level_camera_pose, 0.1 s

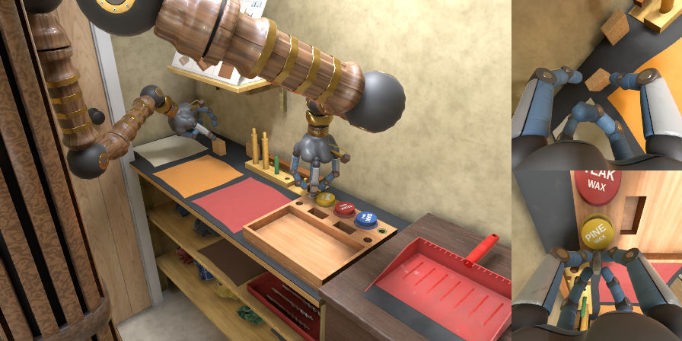R 145 646 1148, -6 99 9, -99 -6 9, 30, tips 0 -25 179, 24 0 179, 0 25 179, -25 0 179. L -229 630 1570, 57 71 42, 59 0 -80, 70, tips 0 45 179, 50 0 179, 0 -45 179, 26 0 114. Base. Camera 1531, -2 46 89, 100 5 0
R536662537494599509401494509030t500500500i500500500m500500500r500500500 L443658643557571542559500420070t500500500i500500500m500500500r500500500 B500500500

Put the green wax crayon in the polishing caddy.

R536660537i501500500m500501500r499500500 L443657643557571542559500420070m500499501
